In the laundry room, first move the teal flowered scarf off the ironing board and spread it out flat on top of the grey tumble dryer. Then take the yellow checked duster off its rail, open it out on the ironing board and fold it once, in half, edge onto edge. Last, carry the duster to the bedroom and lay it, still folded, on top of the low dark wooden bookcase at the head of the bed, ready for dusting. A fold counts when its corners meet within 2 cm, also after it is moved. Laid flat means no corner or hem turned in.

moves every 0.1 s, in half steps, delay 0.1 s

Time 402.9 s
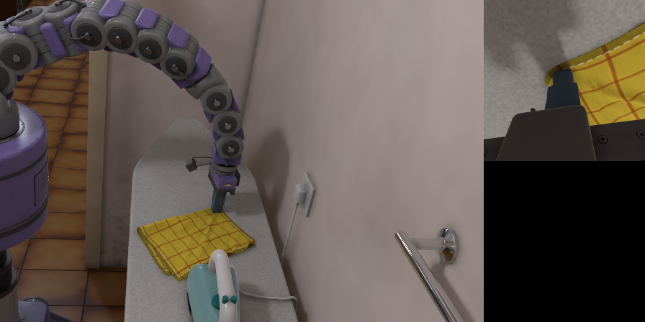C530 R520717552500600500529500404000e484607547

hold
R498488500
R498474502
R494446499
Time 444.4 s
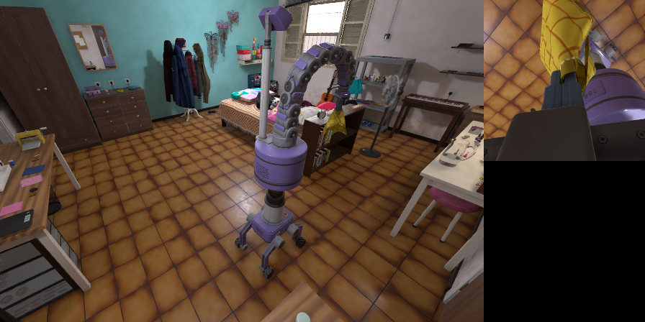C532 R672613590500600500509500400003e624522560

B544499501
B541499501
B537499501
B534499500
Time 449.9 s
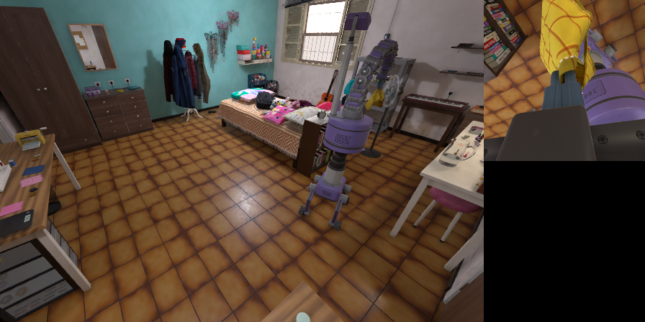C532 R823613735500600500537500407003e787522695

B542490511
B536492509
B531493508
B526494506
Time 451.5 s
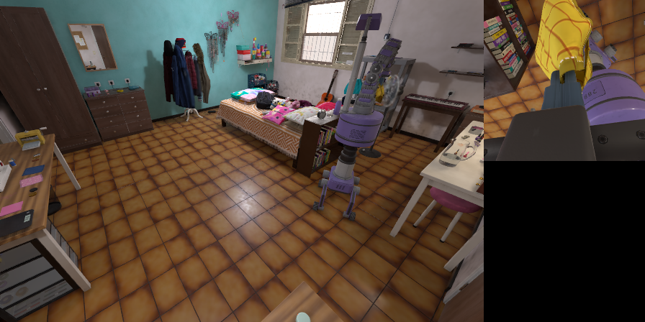C532 R848613775500600500552500414003e821522730

B549460557
B552458560
B554457562
B555456563
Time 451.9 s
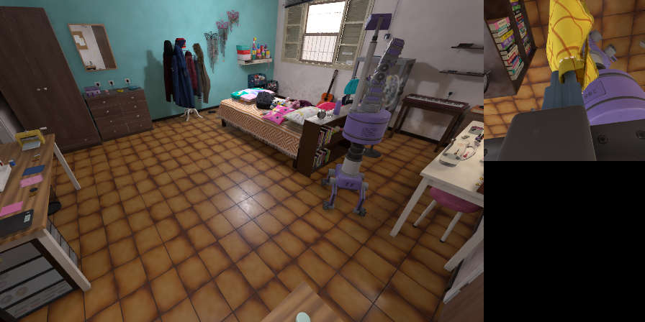C532 R857613798500600500566500424003e836522749

B554456563
B553456562
B551457560
B548460557
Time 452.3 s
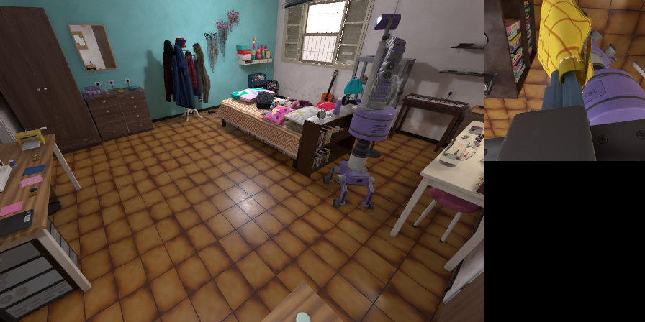C532 R862613826500600500579500438003e850522774

B545463553
B541466547
B535470541
B530475536
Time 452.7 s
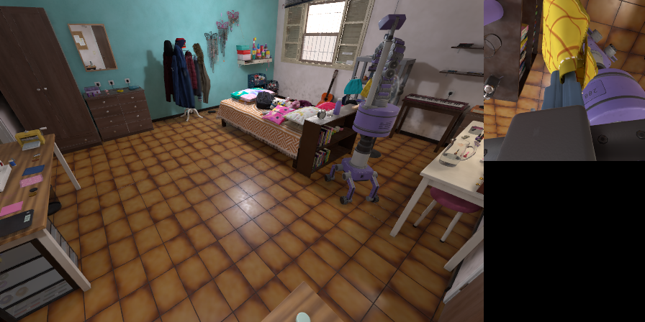C532 R862613850500600500587500452003e858522797

B523480529
B517485520
B510491512
B504495505
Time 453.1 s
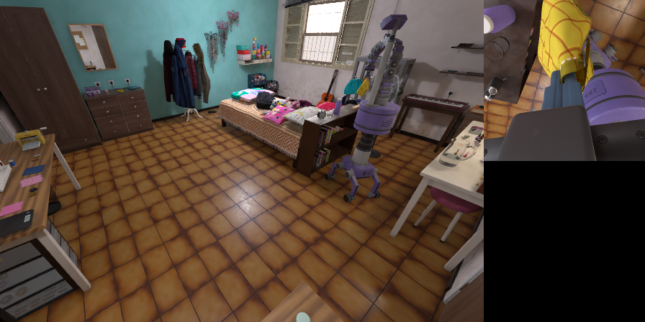C532 R860613863500600500592500460003e861522810

B502493505
B504485511
B508473519
B511462526
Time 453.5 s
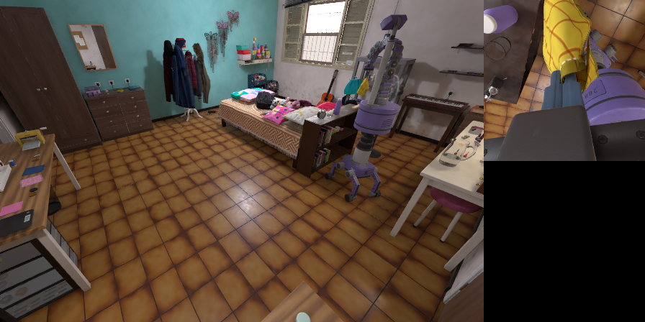C532 R858613864500600500592500462003e863522812

B515453532
B517447537
B519443542
B521440545
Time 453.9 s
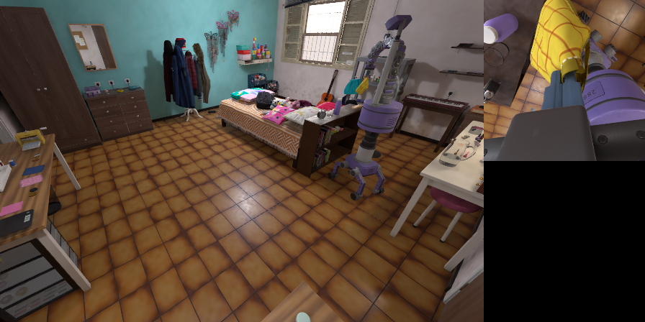C532 R867613876500600500595500470003e877522824

B522438546
B521438546
B521439544
B520442542
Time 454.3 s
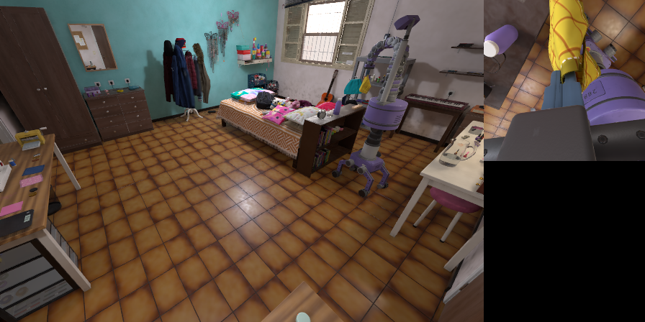C532 R875613892500600500599500484003e890522841

B518447538
B515454533
B512463527
B509472520
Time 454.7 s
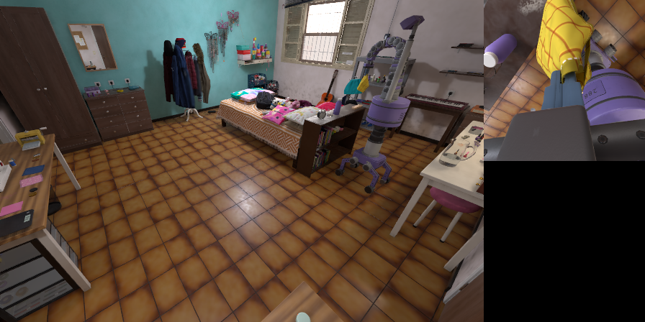C532 R880613907500600500600500495003e900522858

B505482513
hold
hold
hold
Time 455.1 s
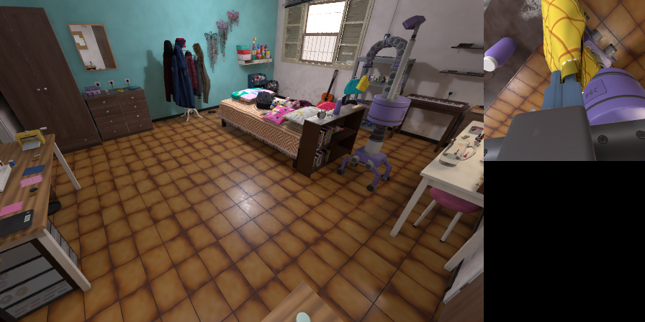C532 R881613912500600500600500500003e903521863

hold
hold
hold
R504498500 B500500500
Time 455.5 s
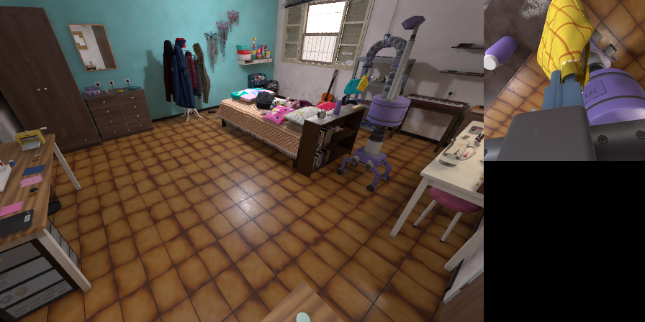C532 R880613911500600500600500500003e903522863

hold
hold
hold
hold
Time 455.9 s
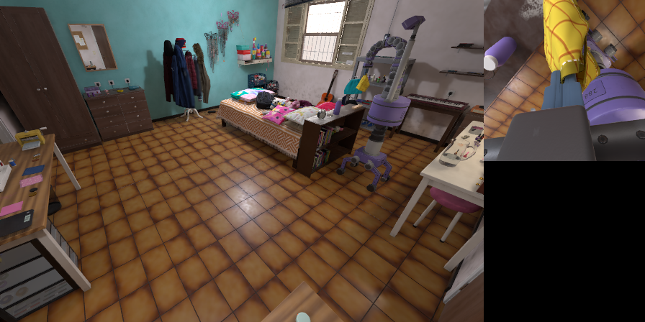C532 R880613911500600500600500499003e904522864

hold
hold
hold
hold
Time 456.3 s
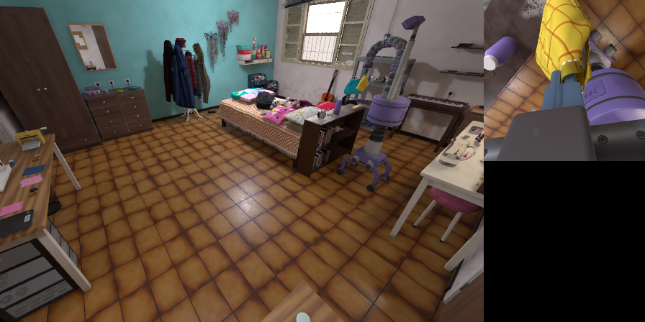C532 R880613911500600500600500499003e903522864

hold
hold
hold
hold
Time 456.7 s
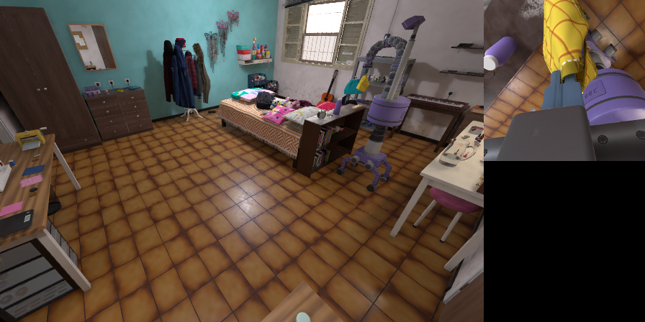C532 R880613911500600500600500499003e903522864

hold
hold
hold
hold
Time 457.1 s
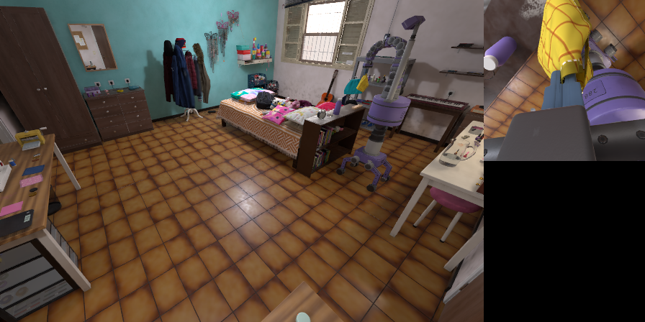C532 R880613911500600500600500499003e903522864

hold
hold
hold
hold
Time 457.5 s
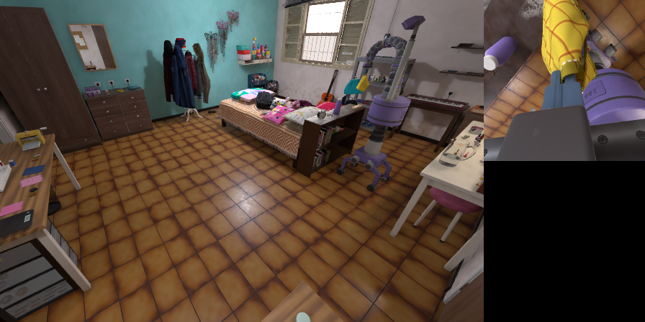C532 R880613911500600500600500499003e903522864

hold
hold
hold
hold
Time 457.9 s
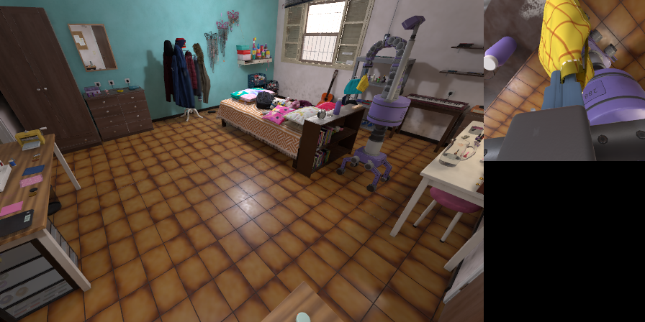C532 R880613911500600500600500499003e903522864

hold
hold
hold
hold
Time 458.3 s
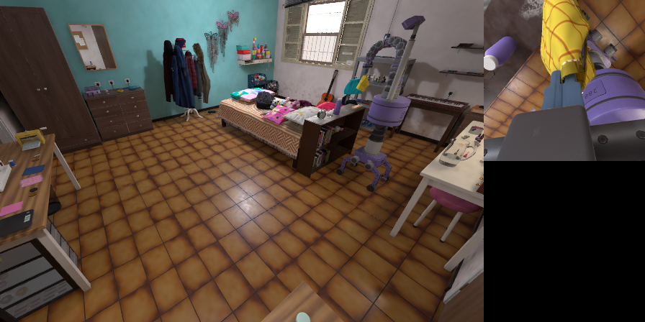C532 R880613911500600500600500499003e903522864

hold
hold
hold
R500506496500504500500
R499516495500508500500
